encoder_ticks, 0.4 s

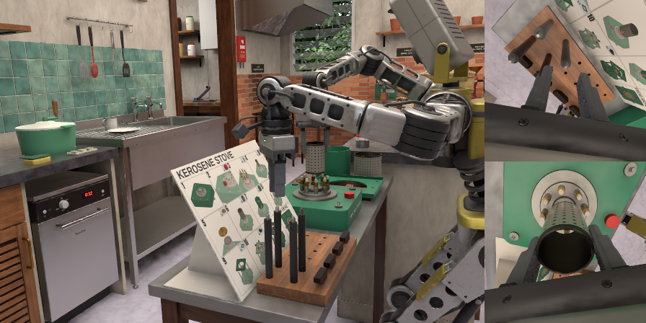R joints 123 -3 -114 80 -51 75 131, 411 70 973, 0 0 -100, -87 -48 0, 58. L joints 94 87 -78 92 90 -106 -136, 362 515 967, 0 1 -100, 62 -78 0, 32. Torso joints 335. Base. Camera 35 1324 1207, 44 -87 -20, -90 -44 -4
3449,2017,756,2957,1463,2904,3541,58,3121,3037,1158,3094,3078,840,497,32,335,0,0,2048

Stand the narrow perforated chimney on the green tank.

3414,2010,728,2974,1435,2857,3554,48,3121,3038,1158,3094,3078,840,497,32,335,0,0,2048
